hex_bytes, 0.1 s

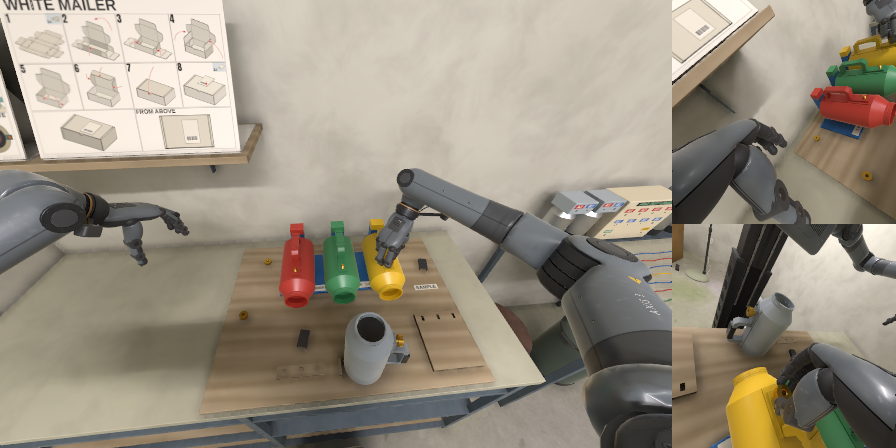R 165 526 442, 2 100 1, -73 2 -68, 15, tips 16 37 121, 26 68 124, 6 69 124, -13 40 62. L -405 387 371, 0 100 0, -35 0 -94, 87, tips 17 5 123, 28 -98 125, 6 -99 125, -17 -99 121. Base. Head -5 41. Camera 724, 0 66 75, 100 0 0

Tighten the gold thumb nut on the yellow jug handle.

803805806801806A91FF680A8277D48007E97F78007E87F38008007ED8008008008008008001728008008008008008008008008008008008007FF8007FD800800
